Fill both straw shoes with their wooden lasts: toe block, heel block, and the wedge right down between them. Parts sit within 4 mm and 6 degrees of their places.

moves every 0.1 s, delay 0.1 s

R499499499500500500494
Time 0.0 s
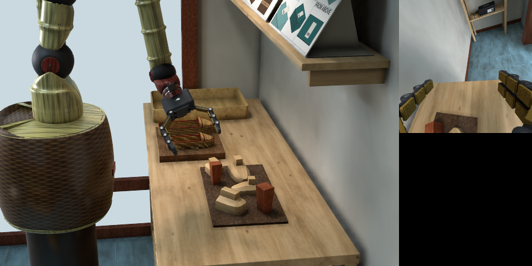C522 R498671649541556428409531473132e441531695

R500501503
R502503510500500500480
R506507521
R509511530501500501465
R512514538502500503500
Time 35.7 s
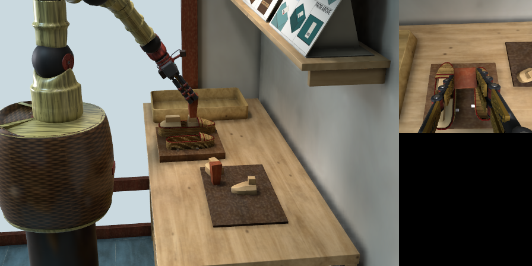C522 R487693827557582507514499401045e411573745

R479501542
R484503532501500500500
R490506520
R494505509
R497502502
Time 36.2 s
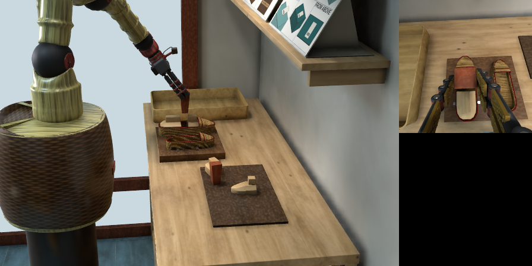C522 R479696843557582507513500401045e409579756

hold
hold
hold
hold
R499497498
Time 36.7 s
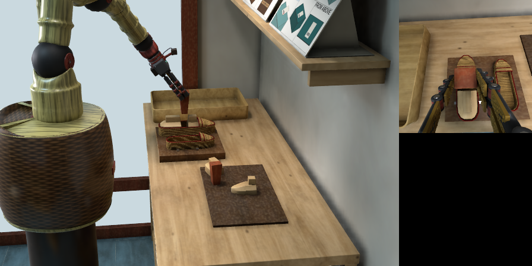C522 R479696843557582508513500401045e409579756

hold
hold
hold
hold
R498504499
R497509498500501499500
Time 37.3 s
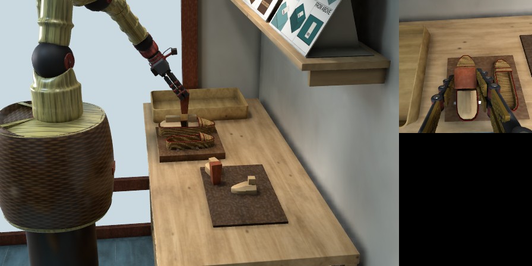C522 R479696843557582508513500401045e409579756

R497514498
R498515499
R499518499
R499521498
R499523498
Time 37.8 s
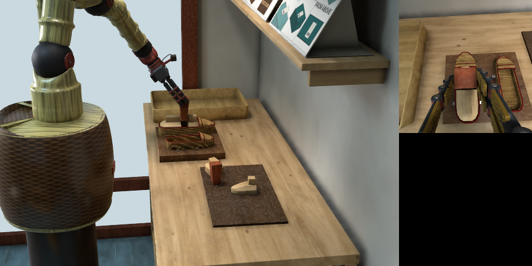C522 R479706843557582507512500401045e410585759

R499522498
R498519499
R498516499
R498511499
R499507499
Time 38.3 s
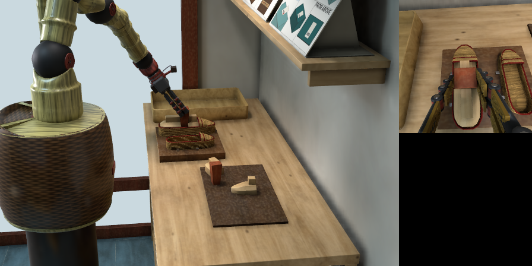C522 R479717843557582507512500401045e411592762

R499502499
R499502498
hold
hold
R499500498
R499498498500500500519
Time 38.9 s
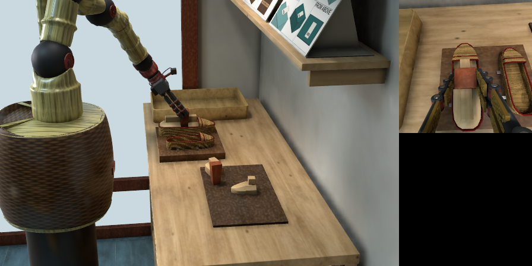C522 R479718843558581506512499401045e411593762

Re505493509
Re504493509
hold
hold
hold
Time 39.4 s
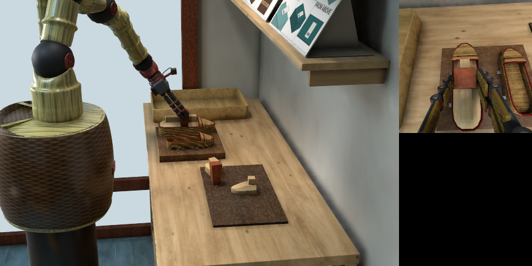C522 R479718843558582506512499401054e412591763

hold
hold
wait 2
R497489498
R496480497
R498469491
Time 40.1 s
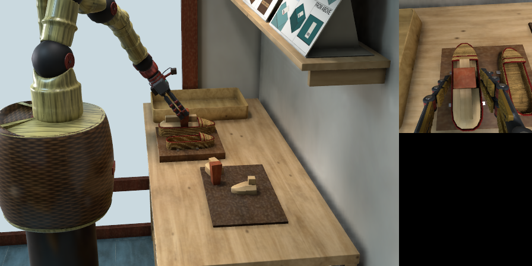C522 R479716842558582506512499401064e411588762

R502466481
R511471467500501501500
R518482455
R524493448500501502500
R525498449500501502500
